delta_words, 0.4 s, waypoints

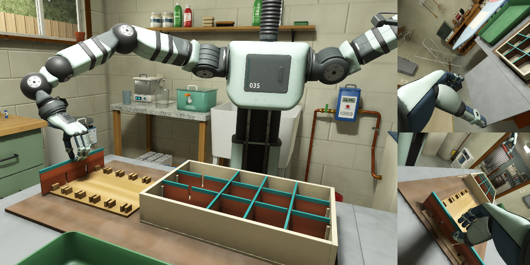R -314 254 696, 0 100 0, 96 0 -28, 20, tips 13 23 105, 18 56 106, 3 56 105, -11 56 102. L 456 21 564, 0 100 0, 16 0 99, 81, tips 13 10 103, 18 -89 104, 3 -89 105, -11 -90 102. Base. Camera 334, 1 25 97, 100 -3 0

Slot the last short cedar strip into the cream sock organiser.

R left 1 down 18 tipaway 0t500500500i500500500m500500500r500501499 L right 0 tipaway 0 B500500500
